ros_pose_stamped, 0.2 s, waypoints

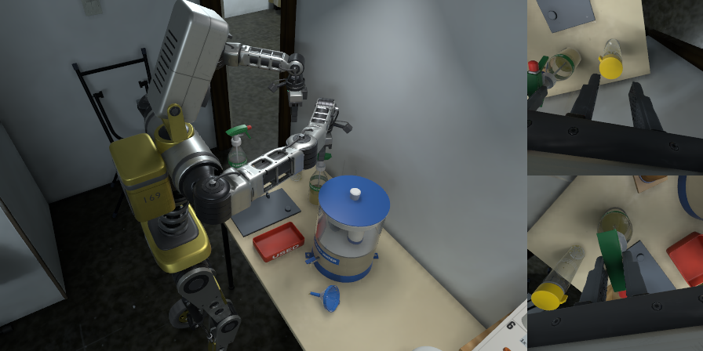R 561 29 241, 1 -1 -100, -43 -90 0, 20. L 546 198 324, 1 -1 -100, 46 89 0, 38. Base. Camera -145 -829 1151, 35 65 -68, 87 -48 -1
right_pose: {position: {x: 0.5606, y: 0.0287, z: 0.2408}, orientation: {x: 0.975, y: -0.223, z: 0.008, w: 0.001}}
right_gripper: {position: 0.0200}
left_pose: {position: {x: 0.5460, y: 0.1981, z: 0.3240}, orientation: {x: 0.238, y: 0.971, z: -0.002, w: 0.005}}
left_gripper: {position: 0.0379}
base: {forward: 0.0000, left: 0.0000, turn_left: 0.000}

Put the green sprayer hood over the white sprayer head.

right_pose: {position: {x: 0.5606, y: 0.0287, z: 0.2288}, orientation: {x: 0.975, y: -0.223, z: 0.008, w: 0.002}}
right_gripper: {position: 0.0102}
left_pose: {position: {x: 0.5471, y: 0.1982, z: 0.3229}, orientation: {x: 0.236, y: 0.972, z: -0.002, w: 0.004}}
base: {forward: -0.0001, left: 0.0000, turn_left: 0.000}
